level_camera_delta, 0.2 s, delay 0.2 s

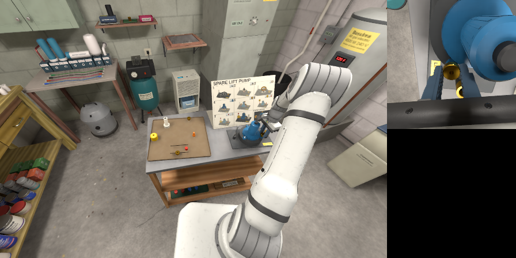R 425 648 555, -2 100 1, -30 -2 95, 25. Base. Camera 730, 0 74 67, 100 0 0

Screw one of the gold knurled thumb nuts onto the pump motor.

R501499500498604501496 B500500500
